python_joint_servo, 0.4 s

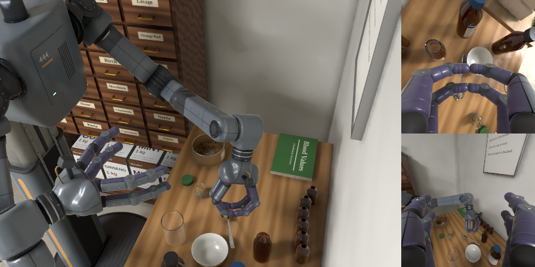R joints 0 22 36 117 -74 87 -144, 510 -285 511, 50 86 -7, 87 -50 5, 151, tips 22 -87 176, 22 87 176, -22 87 176, -22 -87 176. L joints 42 5 -44 79 54 -88 76, 671 -117 144, -4 -47 -88, -87 -42 26, 0, tips 22 11 154, 22 -7 154, -22 -8 154, -22 7 154. Torso joints 856. Camera 848 -765 1094, -27 68 -68, 95 31 -6
right.servo_j([0.004, 0.390, 0.632, 2.042, -1.296, 1.526, -2.512])
right.gripper.move(0.151)
right.move_thumb(0.022, -0.087, 0.176)
right.move_index(0.022, 0.087, 0.176)
right.move_middle(-0.022, 0.087, 0.176)
right.move_ring(-0.022, -0.087, 0.176)
left.servo_j([0.733, 0.086, -0.775, 1.376, 0.938, -1.535, 1.319])
left.gripper.move(0.000)
left.move_thumb(0.022, 0.011, 0.154)
left.move_index(0.022, -0.007, 0.154)
left.move_middle(-0.022, -0.008, 0.154)
left.move_ring(-0.022, 0.007, 0.154)
torso.move(0.856)

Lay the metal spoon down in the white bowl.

right.servo_j([0.005, 0.391, 0.632, 2.042, -1.296, 1.527, -2.512])
left.servo_j([0.846, -0.008, -0.851, 1.192, 1.016, -1.611, 1.064])
left.gripper.move(0.001)
left.move_thumb(0.022, 0.006, 0.155)
left.move_index(0.022, -0.006, 0.156)
left.move_middle(-0.022, -0.006, 0.156)
left.move_ring(-0.022, 0.005, 0.155)
